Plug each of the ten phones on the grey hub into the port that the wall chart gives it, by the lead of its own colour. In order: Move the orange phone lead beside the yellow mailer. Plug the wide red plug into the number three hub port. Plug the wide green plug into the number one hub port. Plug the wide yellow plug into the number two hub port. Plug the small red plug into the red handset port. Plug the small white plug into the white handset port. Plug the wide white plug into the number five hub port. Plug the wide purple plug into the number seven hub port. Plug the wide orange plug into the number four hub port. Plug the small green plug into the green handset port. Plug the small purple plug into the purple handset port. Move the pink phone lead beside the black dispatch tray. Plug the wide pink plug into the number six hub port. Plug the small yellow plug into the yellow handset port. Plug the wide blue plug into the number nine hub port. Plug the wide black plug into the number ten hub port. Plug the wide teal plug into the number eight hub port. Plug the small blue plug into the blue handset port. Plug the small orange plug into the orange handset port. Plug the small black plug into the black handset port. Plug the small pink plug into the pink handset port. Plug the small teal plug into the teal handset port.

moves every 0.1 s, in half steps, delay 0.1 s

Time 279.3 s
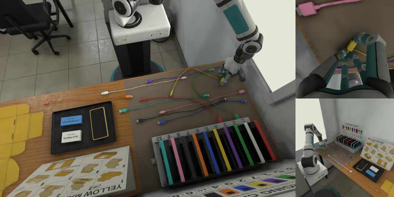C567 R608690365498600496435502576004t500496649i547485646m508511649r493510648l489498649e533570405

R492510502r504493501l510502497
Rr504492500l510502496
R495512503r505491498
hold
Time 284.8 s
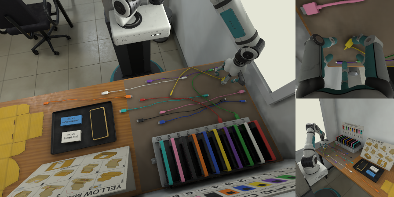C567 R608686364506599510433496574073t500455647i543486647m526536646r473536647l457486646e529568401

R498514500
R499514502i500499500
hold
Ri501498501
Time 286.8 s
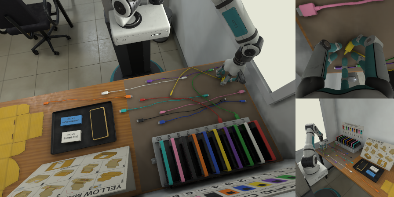C567 R608690364500600500432500573037t500475647i541488646m516522647r484522647l471491646e532570403

R497512505500498500500t500505500m497496500r503496500l504501500
R497512505t500505500i501498501m497496500r503496500l504501500
R497510503502500500500t500505500i501498501m497496500r503496500l504501500
R497510503t500505500i501498501m497496500r503496500l504502500
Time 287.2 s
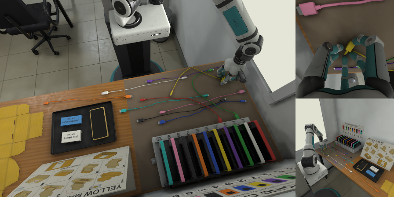C567 R608690364499600497432501573024t500482647i542488645m512517647r487517647l476492646e533570404

Rt500505500m497496500r503496500l504502500
Rt500505500i502498502m497496500r503496500l504502500
Rt500505500m497496500r503495500l505501500
Rt500505500m497495500r503495500l505501500
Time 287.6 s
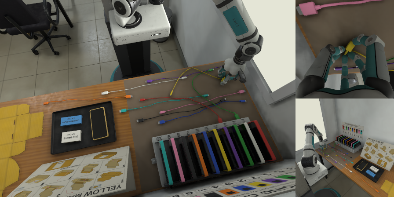C567 R608690364499600497432501573013t500488647i543488645m509513647r491513647l481494647e533570404

Rt500505500m496495500r503495500l505501500
Rt500506499m496495499r504495499l505502500
Rt500506500m496494499r504495500l505502500
Rt500501499m495493501r505494501l505502500
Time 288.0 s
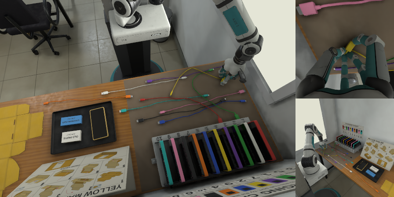C567 R608690365499600498432501573004t500492648i545486646m506509648r493509647l486495647e533570404

Rm495494501r505494501l506502499
Rt500500498m496496500r502498499l507502499
R496510499m499500497r501500497l507503499
R496510499l509504500
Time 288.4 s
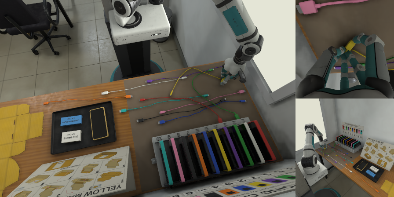C567 R608690365499600499432500573002t500489648i545486647m505506650r494507649l488495649e532570403

R498508500500500500500l510504500
R496506501l511504498
R494506501
R492496502495500505500t500504498i496501499m495494496r504494496l507502496
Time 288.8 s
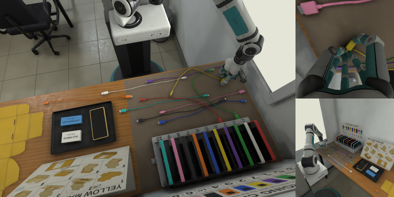C567 R608689365500600499432501573006t500490648i545486647m507508649r494510649l492498651e532570403

R495484503488500509500t500507496i491502498m492490493r507489493l512504493
R499474504483500508500t500508496i490503498m491489493r507488493l514504492
R499470504483500508500t500509495i492503498m490489492r508488492l515505491
R497470503483500508500t500501500i502500501m497499499r503494501l506502498
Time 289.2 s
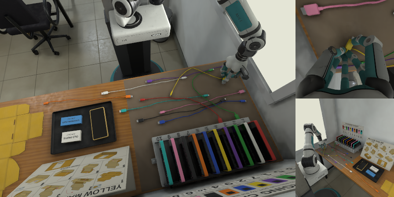C567 R608686365494599490431503573003t500491647i539487646m506506648r495509648l492498650e533569406

R499472504485500508500r504493501l508502497
R499482502491500504500r504492499l504501498
Rr505491496
Rt500506497i495501499m493494496r506490494l510504495
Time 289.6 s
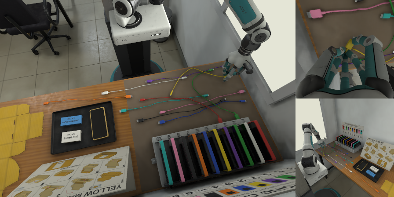C567 R608682365490598482431506572004t500489648i541487647m508506649r495509651l492497651e533567409

R499498502t500504498i498500500m496498498r503494497l506502497
Ri496501500r504491496l508502496
Rt500503498i496501500
Rt500503499
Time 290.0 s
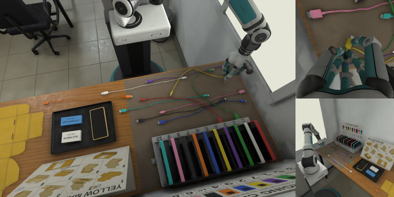C567 R608682365490598482431506572004t500489648i538487646m508506648r496509651l493498650e533567409

R497498503i496502500l507502497
Rt500503499i496502500
Ri496501500r502494497l504501498
Ri496501500
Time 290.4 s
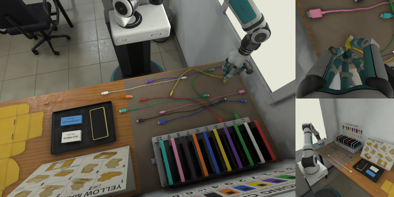C567 R608682365490598482431506572004t500489648i533490646m508506648r497509651l493498651e533567409

Ri496501500
Ri496501500r501494498
Ri496501500
Ri496501500
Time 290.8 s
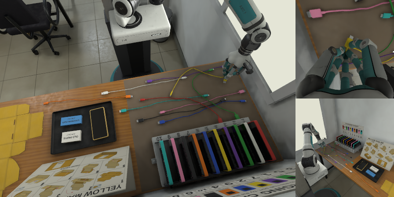C567 R608682365490598482431506572005t500489648i528491646m508506648r496510652l493498650e533567409

Ri496502500
Ri496502500
Ri496502500
Ri495501500
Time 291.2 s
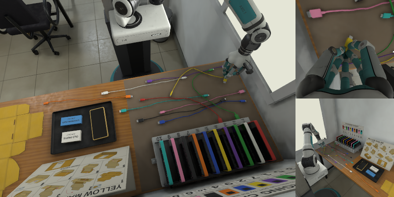C567 R608682365490598482431506572005t500489648i524492647m508506648r496510652l493498650e533567409

Ri495501500
Ri495501500
Rt500506497i497501498m493496497r505490495l508502496
Rt500509495i494502496m490491494r508485492l513504493
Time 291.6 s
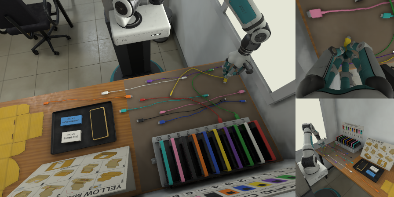C567 R608682365490598482431506572005t500489648i520493647m508506648r496510652l493498650e533567409

Rt500512493i490503494m487488491r511481489l518506490
Rt500513493i491503495m487488491l518506490
hold
hold
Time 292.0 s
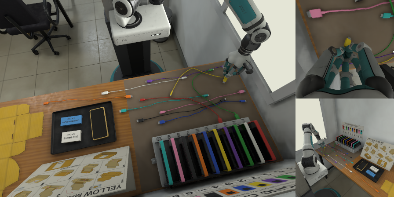C567 R608682365490598482431506572002t500489648i515494643m507504648r498508651l494498650e533567409

hold
Rt500509495i500501500m491493494r506486493l512504494
hold
hold
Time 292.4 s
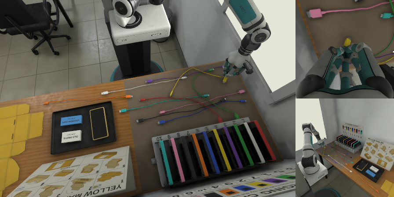C567 R608682365490598482431506572003t500489648i515495643m507504648r498508651l494498650e533567409

hold
Rt500510495m490493494l513504493
R498494500498500500500m490492494r507486493l514505493
R500474498492494502500
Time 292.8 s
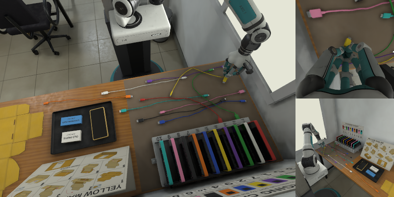C567 R608682365490598482431506572003t500489648i515494643m507504648r498508651l494498650e533567409

R500456490487488505500t500511494i498501499r507485492
R491456473483484506500
R483468457479482505500m489492493l515505492
R478482452477480508500r508485492
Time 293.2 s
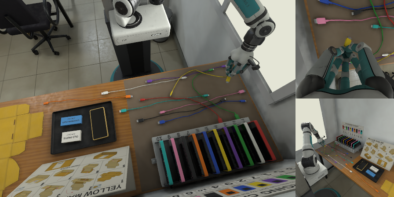C567 R606674359489594469423512563002t500489648i515494643m507503649r498508651l494498650e530564411

R478490454473478509500i497502498m489491492r508484491
R476498452473476509500t500513493i496503498m488490491r509483490l517506491
R475502449473476507500i495503498r509482490l518506491
R472504443473476507500m487490491
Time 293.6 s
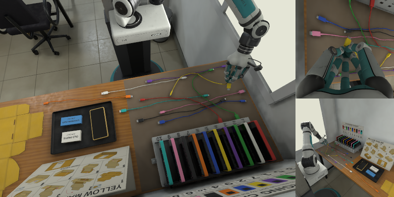C567 R602673349490587452414516548002t500489648i515494643m508503648r498507650l494498650e529563411

R472504443473476509500t500510495i500501500m490494495r506487494l512505494
R472504445471478509500
R475506449471478507500
R477508450475478506500
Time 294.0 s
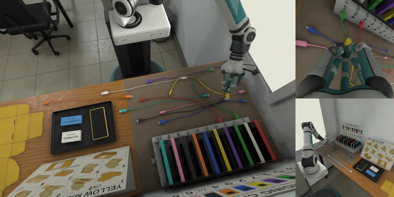C567 R596674334496573432405519526002t500488649i516494644m508502649r498507650l493497651e528562409

R479512449477480508500
R488522451479482507500
R495532456483484504500m490495494
R500528465486488503500
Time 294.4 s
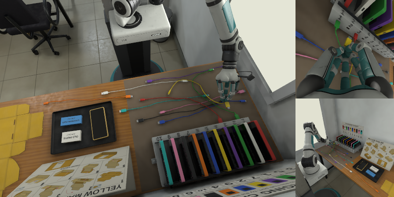C567 R594678324501563422402516512002t500488649i516493644m508502649r499507650l493497651e529565406

R501520477490492502500i498502499
R500508492
hold
hold
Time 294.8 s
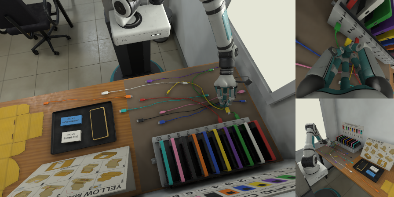C567 R594682320504559419401515506002t500489649i516493644m508503648r499507650l493498651e531569402

hold
hold
hold
hold
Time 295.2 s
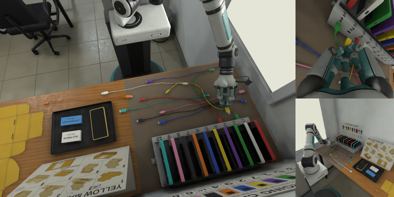C567 R594682320504559419401515506002t500489649i516493644m508503648r499507650l493498651e531569402

hold
hold
hold
hold
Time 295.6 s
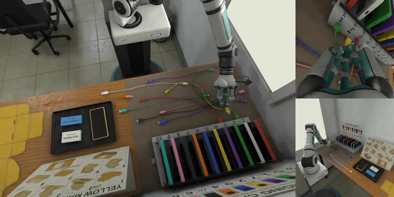C567 R594682320504559419401515506002t500489649i516493644m508503648r499507650l493498651e531569402

hold
hold
hold
hold
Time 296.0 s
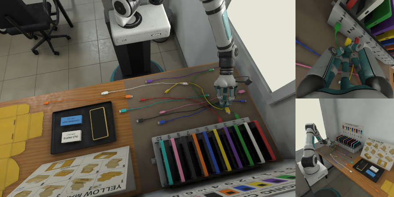C567 R594682320504559419401515506002t500489649i516493644m508503648r499507650l493498651e531569402

R498498500500500498500
R500506492499498494500
R500514482498496492500
R498516476500496490500
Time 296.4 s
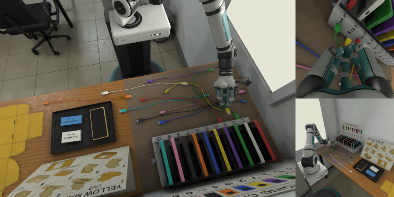C567 R595684318507558419402519505002t500489649i516493644m508503648r499507650l493498651e531570401

R501514477500496490500
R500510484500496492500
R500506490501498494500
R497502497
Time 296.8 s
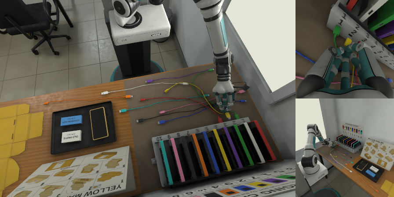C567 R595686314512558419403524502002t500489649i516493644m508503648r499507650l493498651e531572398

hold
hold
hold
hold
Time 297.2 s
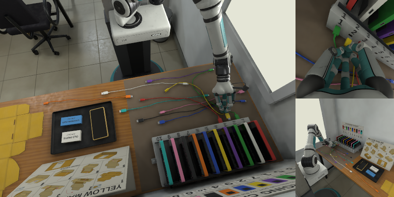C567 R595687313513558419403525502002t500489649i516493644m508503648r499507650l493498651e531572398

hold
hold
hold
hold
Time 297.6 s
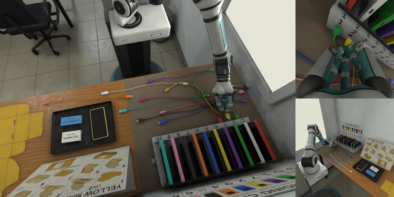C567 R595687313513558419403525502002t500489649i516493644m508503648r499507650l493498651e531572398

hold
hold
hold
hold
